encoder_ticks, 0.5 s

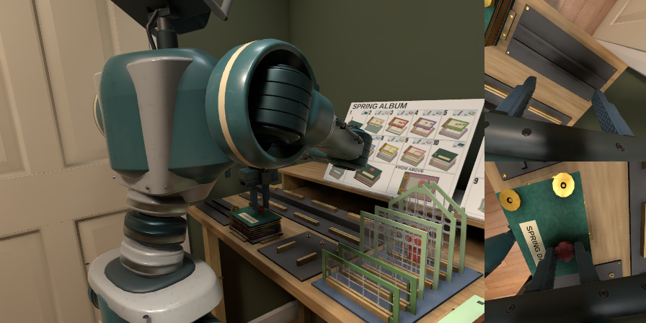R joints 68 -3 -87 87 -112 93 15, 361 109 81, 0 0 -100, 96 -28 0, 27. L joints 109 71 -121 110 -89 76 -136, 409 355 143, 0 0 -100, -10 99 0, 80. Torso joints 404. Base. Camera -300 -516 409, 68 71 -20, 71 -70 -7
2825,2011,1062,3036,775,3104,2220,27,3293,2852,673,3302,1040,2914,497,80,404,0,0,2048

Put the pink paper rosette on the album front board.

2815,2006,1051,3021,766,3091,2218,24,3292,2853,672,3302,1040,2914,496,80,404,0,0,2048
